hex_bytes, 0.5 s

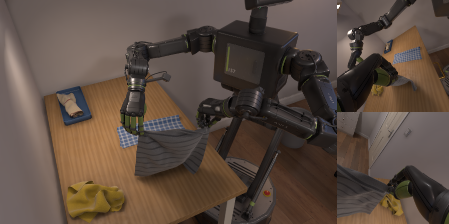R -121 621 713, -3 97 -25, -8 -25 -97, 0, tips 15 37 124, 23 49 125, 3 49 126, -13 47 121, -28 49 109. L 117 622 754, -17 97 17, 68 24 -70, 0, tips 14 -37 125, 21 -50 125, 4 -49 126, -13 -47 122, -27 -49 110. Base. Camera 1672, -2 60 80, 100 4 0

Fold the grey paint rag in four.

8FE8F858867A8DE580FEC8008008008008008008008008008008008008008008009DC6B55A0977860951FF0800800800800800800800800800800800800800800800800800800
